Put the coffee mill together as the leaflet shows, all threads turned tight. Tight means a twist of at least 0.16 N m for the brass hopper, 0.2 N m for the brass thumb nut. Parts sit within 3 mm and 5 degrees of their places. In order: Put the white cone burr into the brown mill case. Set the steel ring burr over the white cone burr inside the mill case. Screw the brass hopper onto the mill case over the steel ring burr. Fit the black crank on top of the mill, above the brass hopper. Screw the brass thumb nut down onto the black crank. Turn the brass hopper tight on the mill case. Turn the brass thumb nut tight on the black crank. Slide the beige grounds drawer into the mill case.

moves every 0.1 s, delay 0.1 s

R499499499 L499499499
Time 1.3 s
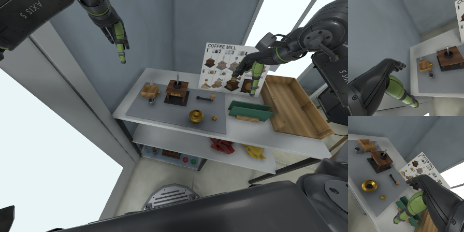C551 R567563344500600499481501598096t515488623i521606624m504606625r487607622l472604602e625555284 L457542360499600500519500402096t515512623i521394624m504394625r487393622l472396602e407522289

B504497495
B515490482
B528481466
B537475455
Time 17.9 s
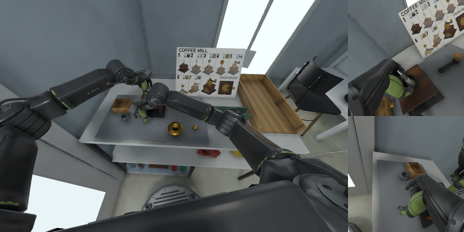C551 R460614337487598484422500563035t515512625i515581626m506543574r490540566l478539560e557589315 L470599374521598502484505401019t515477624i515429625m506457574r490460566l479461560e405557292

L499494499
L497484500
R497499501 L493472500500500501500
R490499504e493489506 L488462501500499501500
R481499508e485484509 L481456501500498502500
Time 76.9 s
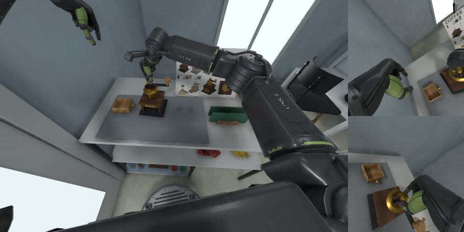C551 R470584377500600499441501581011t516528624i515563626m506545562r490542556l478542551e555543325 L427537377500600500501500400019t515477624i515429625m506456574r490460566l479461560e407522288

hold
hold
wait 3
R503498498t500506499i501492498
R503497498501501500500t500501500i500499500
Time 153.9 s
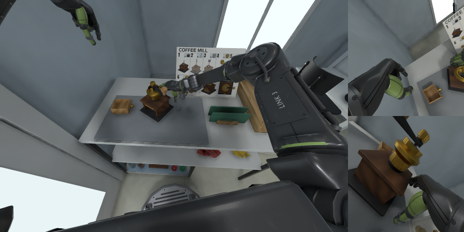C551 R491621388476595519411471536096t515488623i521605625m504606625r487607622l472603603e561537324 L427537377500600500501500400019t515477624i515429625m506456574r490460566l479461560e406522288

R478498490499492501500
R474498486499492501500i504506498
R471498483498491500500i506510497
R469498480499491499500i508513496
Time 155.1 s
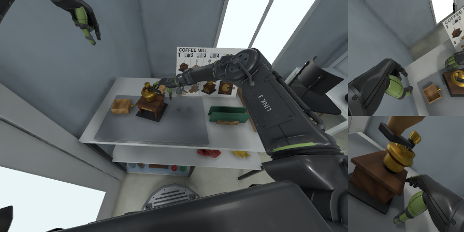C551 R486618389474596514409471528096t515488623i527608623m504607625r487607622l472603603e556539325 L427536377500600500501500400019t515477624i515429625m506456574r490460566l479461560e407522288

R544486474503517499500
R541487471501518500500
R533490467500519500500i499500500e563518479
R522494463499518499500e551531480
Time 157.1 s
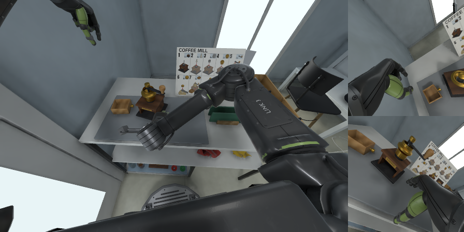C551 R486614325504598518512482598096t515488623i521606624m504606625r487607622l472603603e546550325 L427537377500600500501500400019t515477624i515429625m506456574r490460566l479461560e407523288

R468503500499518502500e463523489
R472502499499517502500e467523488
R476502499499515502500e471515488
R481501500499511502500
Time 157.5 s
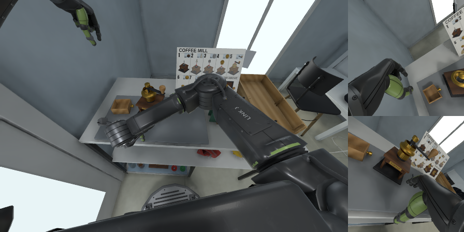C551 R472615325507599514539484591096t515488623i521606624m504606625r487607622l472603603e529556320 L427537377500600500501500400019t515477624i515429625m506456574r490460566l479461560e407522288

R488501499499507501500
R495500499
R499499499500501500500
hold
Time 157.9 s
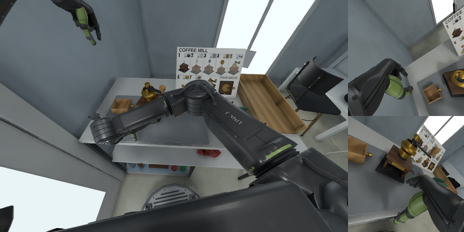C551 R466616325507599512550486586096t515488623i521606624m504606625r487607622l472603603e522558317 L427537377500600500501500400019t515477624i515429625m506456574r490460566l479461560e407522288

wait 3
R501499500
R501499501
hold
hold
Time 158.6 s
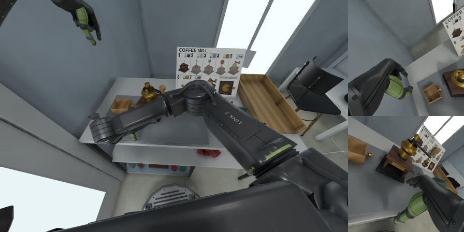C551 R465616325507599512550486586096t515488623i521606624m504606625r487607622l472603603e522558317 L427537377500600500501500400019t515477624i515429625m506456574r490460566l479461560e407522288

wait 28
R501499500
R504499507501499501500
R506499515501498501500
R508500520500498500500e512501505
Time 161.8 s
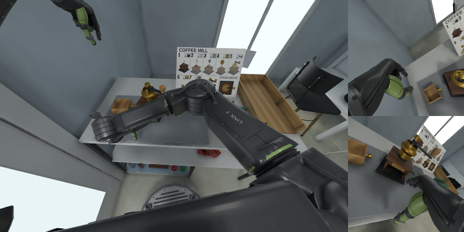C551 R466616328506599513549486586096t515488623i521606624m504606625r487607622l472603603e523558317 L427537377500600500501500400019t515477624i515429625m506456574r490460566l479461560e407522288

R508500521500498500500e514505505
R508500517e511504504
R506499512e509502503
R507498509500499500500
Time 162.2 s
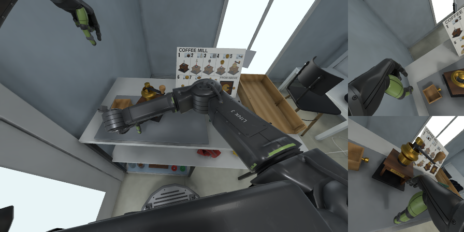C551 R469616336506599512547486587096t515488623i521606624m504606625r487607622l472603603e528559319 L427537377500600500501499400019t515477624i515429625m506456574r490460566l479461560e407522288

R509499509501498500500
R514500511501497500500m501504499
R517499514500497500500m501508498
R519498514500496500500i500507498m502505499e521490507
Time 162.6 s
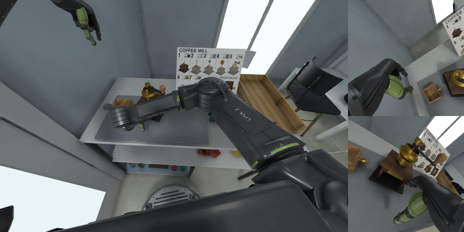C551 R472616340506599513544486589096t515488623i521597627m504605626r487607622l472603603e532558322 L427537377500600500501500400019t515477624i515429625m506456574r490460566l479461560e407522289

R520498515501496500500i500514496m500501500e522488507
R522499516501496500500i500521493m500499500e523492506
R524499517500497500500i500528492
R524500518500498500500i499535489
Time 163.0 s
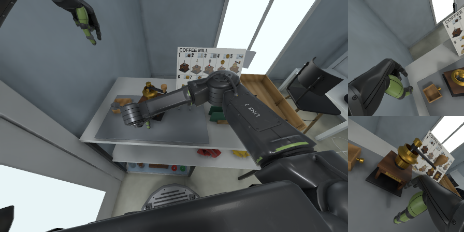C551 R478616343504599514535486593092t515488623i521582628m504607625r487607622l472603603e541554325 L428536377500600500501500400019t515477624i515429625m506456574r490460566l479461560e408523290

R520500516500498500500i500539488
R514496506i501539485
R507491494i502535484
R502485487500500500500i502527485
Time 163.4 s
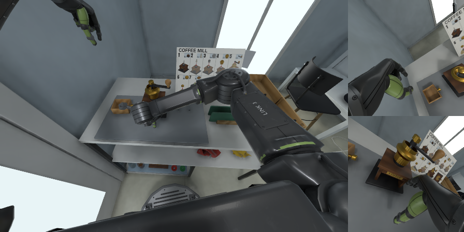C551 R483616344504599513532486594096t515488623i520605624m504607625r487607622l472603603e547553325 L427537377500600500501500400019t515477624i515429625m506456574r490460566l479461560e407522289

R501476485501497500500t500510501i501506497m500493500r500494500l500495503e502484501
R500462491501493501500t500510502i500487503m500487501r500488500l500490505e508474501
R501453498501489500500t500509501i499484503m500487500r500488500l500491504e512467500
R502452504499486499500t500507500i500487501m500495500r500495500l500496502e518468499
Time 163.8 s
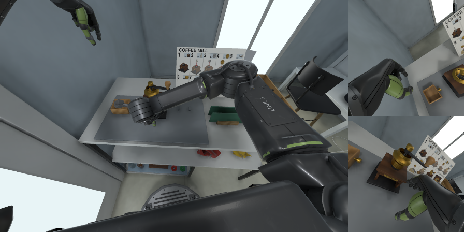C551 R483605339502599512525488596088t515496624i521602625m504597626r487598622l472596607e549547325 L427537377500600500501500400019t515477624i515429625m506456574r490460566l479461560e407522288

R502449507498484499500t500505500i500491499m500495500r500495500l500498501e524471498
R502448509498483500500t500504500i500497500
R501450510498484500500t500504500m500498500
R499457514498484500500t500501500i500499500m500499500
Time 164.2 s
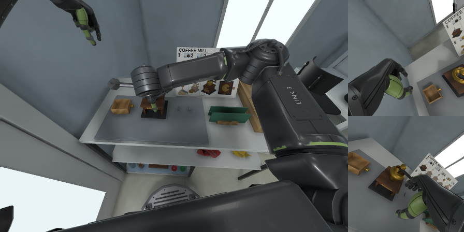C551 R483581344501600509499491600073t515504624i521592626m504591625r487591622l472592608e560531324 L427537377500600499501499400019t515477624i515429625m506456574r490460566l479461560e407523288

R497468519498483499500
R495481528498482499500
R492491535497482500500
R491498539497482500500
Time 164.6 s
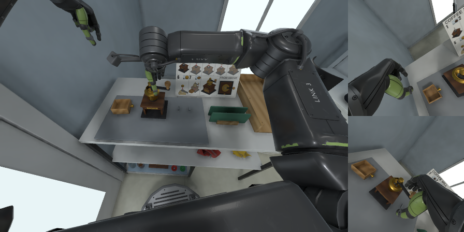C551 R480572355500600505473495596072t515504624i521590625m504590625r487591622l472592608e565530323 L427537377500600500501500400019t515477624i515429625m506456574r490460566l479461560e407523288

R490501540498483500500
R490502536498485500500
R492502530499487500500
R495502522500490500500
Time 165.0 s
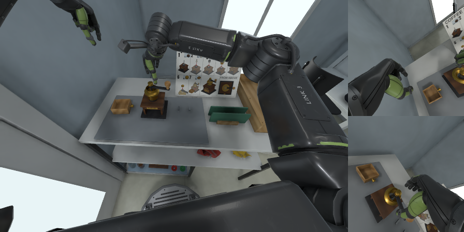C551 R476572369500600501453499588072t515504624i521590625m504590625r487591622l472592608e563533324 L427537377500600500501500400019t515477624i515429625m506456574r490460566l479461560e407523288

R497502514500493500500
R499500506
R500499501
hold
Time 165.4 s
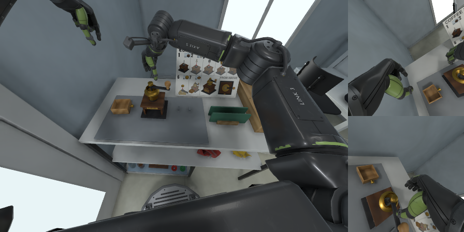C551 R475573375499600501446499584072t515504624i521590625m504590625r487591622l472592608e559535324 L427537377500600500501500400019t515477624i515429625m506456574r490460566l479461560e407522288

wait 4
R500499498
hold
R501499498
hold
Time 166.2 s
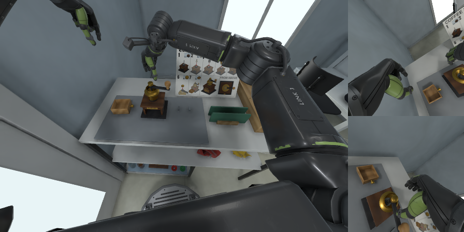C551 R475573375499600501446499584072t515504624i521590625m504590625r487591622l472592608e559535324 L427537377500600500501500400019t515477624i515429625m506456574r490460566l479461560e407522288

hold
R499506497t500502500i500499500r500499500
R497514495t500501500m500499500
R496522494
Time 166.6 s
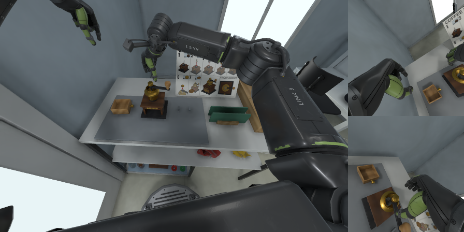C551 R474575374500600501446499584071t515504624i521590625m504590625r487591622l472592608e559535324 L427537377500600500501500400019t515477624i515429625m506456574r490460566l479461560e407522288

R495525494
R496522495
R498518496
R500515497
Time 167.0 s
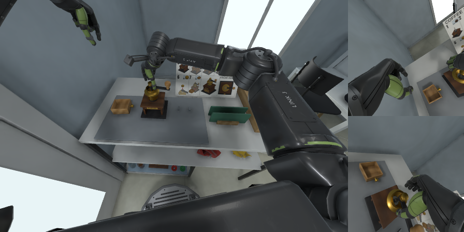C551 R472586372499600501446499584070t515505624i521590625m504590625r487590622l472592608e559541325 L427537377500600500501500400019t515477624i515429625m506456574r490460566l479461560e407522288

R501514498
R501512499
R501510499
R501506499
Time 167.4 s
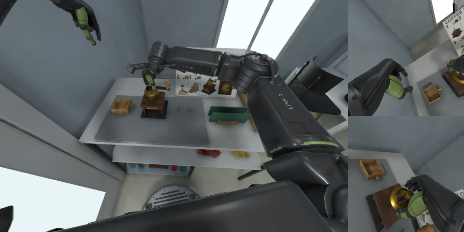C551 R472592372499600501446499584070t515505624i521590625m504589625r487590622l472592608e559543325 L427537377500600500501500400019t515477624i515429625m506456574r490460566l479461560e407522288

hold
hold
Rt500506500i500494500m500494500r500494500l500495501
Rt500512500i500488500m500488500r500488500l500488501
Rt500511500i500488500m500488500r500488500l500488500
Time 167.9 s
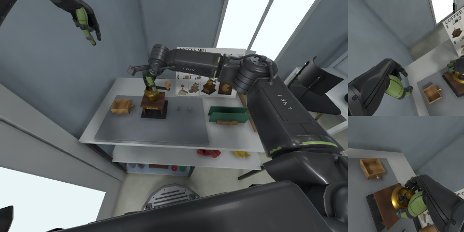C551 R472593372499600501446499584067t515506624i521588625m504588625r487589622l472590609e559544325 L427537377500600500501500400019t515477624i515429625m506456574r490460566l479461560e407522288

Rt500506500i500498500m500499500r500496500l500496500
Rt501515498i500494499m500498498
Rt502527495i500488499m500495498l500502500
Rt502528494i499486498m500492498
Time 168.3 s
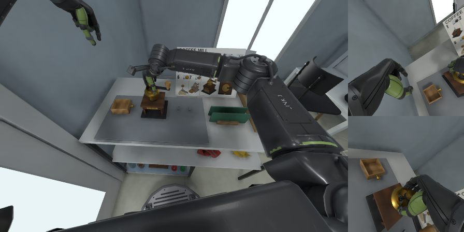C551 R472593372500600501446499584053t515515624i521582625m504583625r487580622l472581609e559544325 L427537377500600500501500400019t515477624i515429625m506456574r490460566l479461560e407522288

Rt502530493i499481497m500487498r500496500l500497500
Ri499480497r500495500l500496500
Rl500496500
hold
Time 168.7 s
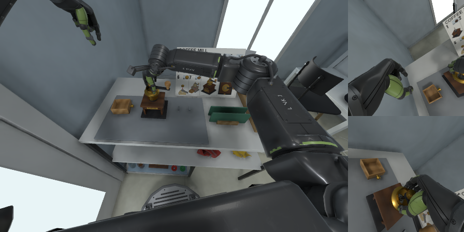C551 R472593372499600501446499584051t515515624i521581625m504582625r487576622l472578609e559544325 L427537377500600500501500400019t515477624i515429625m506456574r490460566l479461560e407522288

Rt503529493i499483497
Rt502528494i499483498m501489499
Rt502526494i499484498m501489498
Rt502525494m501490498
R501499499500503500500t502524495i499485498
R501499499500506500500t502523495i499486498
R501499499500510500500
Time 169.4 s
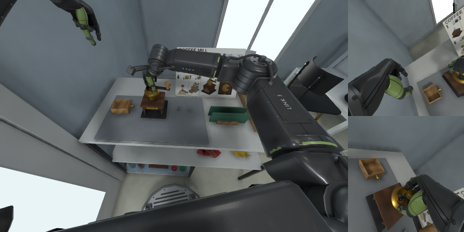C551 R472593372500600501448499586052t515515624i521581625m504582625r487575622l472577609e559544325 L427537377500600500501500400019t515477624i515429625m506456574r490460566l479461560e407522288

R501499499499513500500
R501499499499514500500
R501499499500514500500
R501499499500514500500
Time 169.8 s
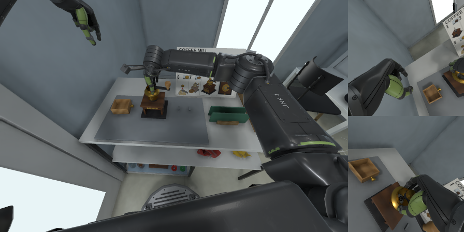C551 R472593372500600500465499594052t515515624i521581625m504582625r487575622l472577609e556543325 L427537377500600500501500400019t515477624i515429625m506456574r490460566l479461560e407522288

R501499499500514500500
R501499499500514500500
R501499499500514500500
R502499499499514500500
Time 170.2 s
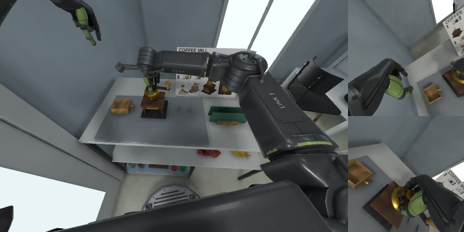C551 R472593372500600501485499599052t514515624i521581625m505583625r487575622l472577609e552542325 L427537377500600500501500400019t515477624i515429625m506456574r490460566l479461560e407522288

R502499499499513500500t504524495i499485498
R502499499500510500500
R502499499500507500500
R502499499500506500500
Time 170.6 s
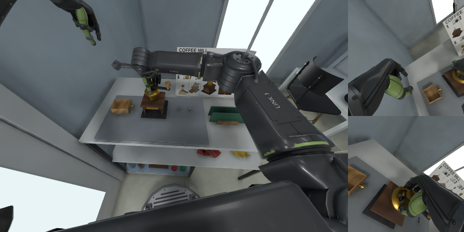C551 R472593372500600501502499600052t513515624i522581625m505583625r487575622l472577609e547541325 L427537377500600500501500400019t515477624i515429625m506456574r490460566l479461560e407522288

R502499499500505500500
R502499499499505500500t506525495
R501499499500499500500
hold
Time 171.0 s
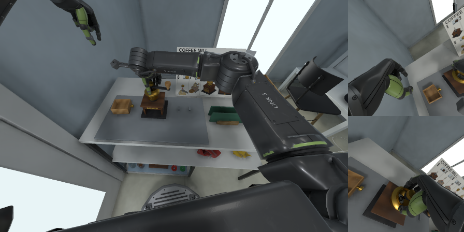C551 R472593372500600501507499600052t513515624i522581625m505583625r487575622l472577609e545541324 L427537377500600500501500400019t515477624i515429625m506456574r490460566l479461560e407522288

hold
hold
hold
R501499499500505500500t506525495
R501499499500509500500
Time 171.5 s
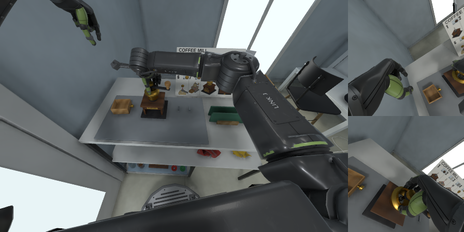C551 R472593372500600501505499600052t514515624i522581625m505583625r487575622l472577609e545541324 L427537377500600500501500400019t515477624i515429625m506456574r490460566l479461560e407522288

R502499499500511500500
R502499499500510500500
R501499499500507500500
hold
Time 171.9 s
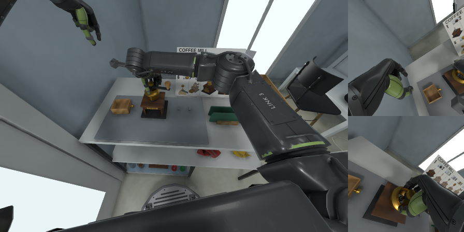C551 R472593372500600502518498598052t513515624i522581625m505583625r487575622l472577609e541541324 L427537377500600500501500400019t515477624i515429625m506456574r490460566l479461560e407522288

Rt509525495i498485498m499489499
hold
Rt507519497i498489499m499492499
R502499499t502506500i499496500m500497500
Rt500499500i500501500m500501500r500501500l500501500
Rt500497500i500503500m501503500r500504500l500504500
Rt500496500i500505500m501505500r500506500l500506500
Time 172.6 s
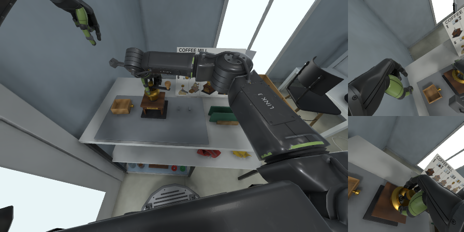C551 R472593372500600502519498598054t512514624i522582626m505584626r487576622l472577609e541541324 L427537377500600500501500400019t515477624i515429625m506456574r490460566l479461560e407522288

Rt502488500i499509500m500509500r500513500l501511500
Rt502491500i499506500m499505500
Rt502495500i499502500m499500500
Rt501500500l500503499
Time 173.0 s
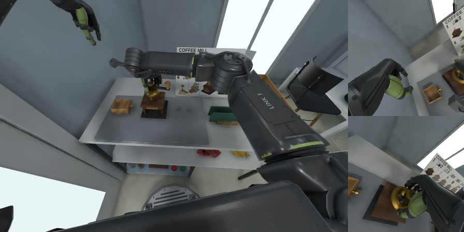C551 R472593372500600501520499598072t514504624i522591626m505592626r487588622l473589609e541541324 L427537377500600500501500400019t515477624i515429625m506456574r490460566l479461560e407522288

hold
Ri500499500
hold
R501497499
R501492499
R501485499
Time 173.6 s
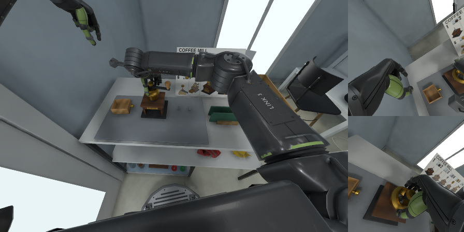C551 R472593372500600501520499598070t515504624i521589626m504589626r487589622l473592608e541541324 L427537377500600500501500400019t515477624i515429625m506456574r490460566l479461560e407522288

R502478499
R502473499499499501500
R503471499499498501500
R503472499499497500500
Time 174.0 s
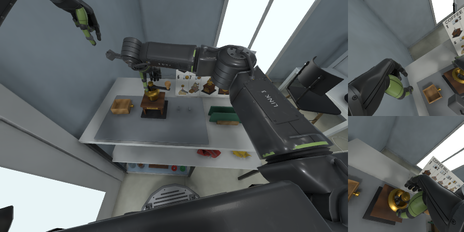C551 R472583372500600501519499598070t515504624i521589626m504589626r487590622l473592608e542535323 L427537377500600500501500400019t515477624i515429625m506456574r490460566l479461560e407522288

R502479499
R501486498500498500500
R501493498
hold
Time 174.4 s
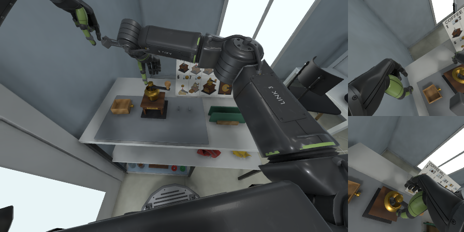C551 R472575372500600500516500599070t515504624i521589626m504589626r487590622l473592608e542532323 L427537377500600500501500400019t515477624i515429625m506456574r490460566l479461560e407522288

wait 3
Ri499501500m500499499
Rt500496500i498505500m500486495r500493499l500498501
Rt500490500i496511500m500465480r501472490l502481503
Rt500486499i495513498m501460463r502454467l506456490
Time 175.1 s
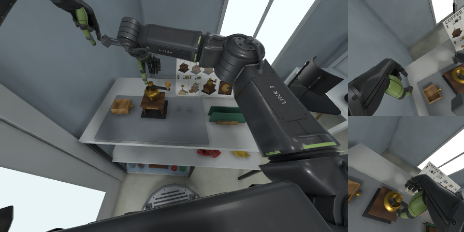C551 R472575372500600500516500599070t515502624i520593626m504579622r487584621l473590609e542532322 L427537377500600500501500400019t515477624i515429625m506456574r490460566l479461560e407522288

Rt500488499i496510498m502472460r502461453l507450464
R501498499r501483461l503471452
Rr501496481l500494466
Rm500499494r501500495l499503485
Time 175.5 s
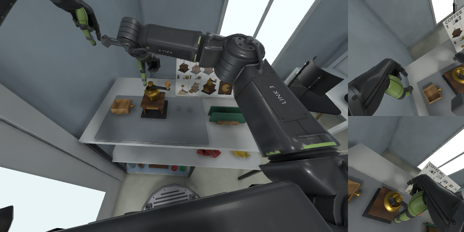C551 R472575372500600500516500599071t515489623i515605624m506544581r489540575l479536576e542532322 L427537377500600500501500400019t515477624i515429625m506456574r490460566l479461560e407522288

Rm500500495r501500498l500501496
Rr500501496l501500497
Rr500500496
Rr500500498
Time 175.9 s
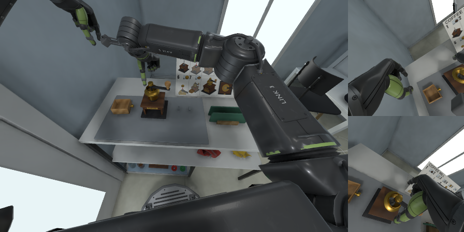C551 R472575372500600500516500599072t515488623i515606624m506543574r490540568l478539561e542532322 L427537377500600500501500400019t515477624i515429625m506456574r490460566l479461560e407522288

hold
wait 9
R502504500t500511502i500489502
R502509500
R502512500i500491501
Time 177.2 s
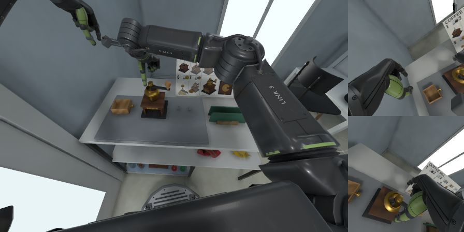C551 R472576373500600500516500599063t515493624i515599625m506543574r490540566l479539559e542532323 L427537377500600500501500400019t515477624i515429625m506456574r490460566l479461560e407522288

R502511500t500505500i500495500
R502509500t500504500i500495500
R501506500t500504500i500495500
R501505499t500504500i500495500
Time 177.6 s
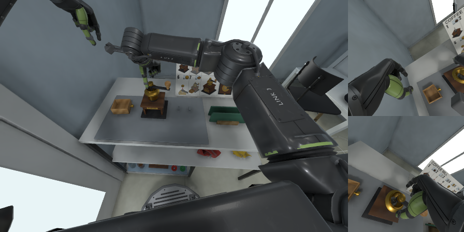C551 R473581373500600500516500599051t515501625i515591625m506543574r490540566l479539559e543535323 L427537377500600500501500400019t515477624i515429625m506456574r490460566l479461560e407522288

R501505499t500504500i500495500
R502505499t500504500i500495500
R502505499t500504500i500495500
Rt500504500i500495500
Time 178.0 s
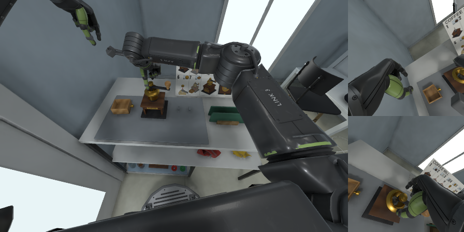C551 R473584373500600500516500599042t515506625i515584625m506543574r490540566l479539559e543536323 L427537377500600500501500400019t515477624i515429625m506456574r490460566l479461560e407522288

Rt500504500i500495500
Rt500503500i500495500
Rt500503500i500495500
Rt500504500i500495500
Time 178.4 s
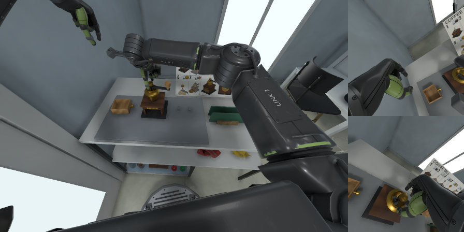C551 R473584373500600500516500599036t515510625i515578625m506543574r490540566l479539559e543537323 L427537377500600500501500400019t515477624i515429625m506456574r490460566l479461560e407522288

Rt500504500i500495500
Rt500504500i500495500
Rt500504500i499495500
Rt500505500i499495500
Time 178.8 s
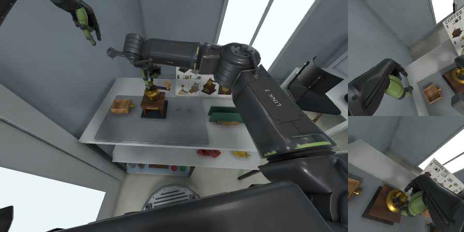C551 R473584373500600500516500599027t515515625i515572626m506543574r490540566l479539559e543536323 L427537377500600500501500400019t515477624i515429625m506456574r490460566l479461560e407522288

Rt500505500i500494500
R501499499t500505500i500494500
Rt500505500i500494500
Rt500505500i500498500
